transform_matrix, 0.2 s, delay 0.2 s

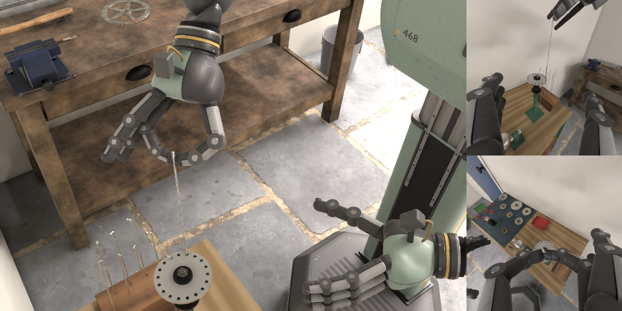R 690 17 1305, 53 45 -72, 64 -77 -1, 0, tips 0 -9 129, 23 81 144, 0 5 131, -23 81 144. L 554 175 1193, 68 -70 -20, -71 -70 3, 126, tips 0 76 145, 23 -74 147, 0 -74 147, -23 -74 147. Base. Camera 867 410 1761, -40 -57 -72, -83 56 1
right matrix: 0.557 0.636 0.535 0.690 0.450 -0.772 0.449 0.017 0.698 -0.010 -0.716 1.305; gripper: 0.000; thumb: 0.000 -0.009 0.129; index: 0.023 0.081 0.144; middle: 0.000 0.005 0.131; ring: -0.023 0.081 0.144
left matrix: 0.160 -0.713 0.683 0.554 -0.123 -0.701 -0.703 0.175 0.979 0.029 -0.200 1.193; gripper: 0.126; thumb: 0.000 0.076 0.145; index: 0.023 -0.074 0.147; middle: 0.000 -0.074 0.147; ring: -0.023 -0.074 0.147
base: 0.000 0.000 0.000

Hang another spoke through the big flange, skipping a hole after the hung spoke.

right matrix: 0.557 0.636 0.535 0.689 0.450 -0.772 0.449 0.018 0.698 -0.010 -0.716 1.297; thumb: 0.000 -0.003 0.125; middle: 0.000 -0.005 0.124
left matrix: 0.161 -0.713 0.683 0.554 -0.123 -0.701 -0.703 0.176 0.979 0.029 -0.200 1.193
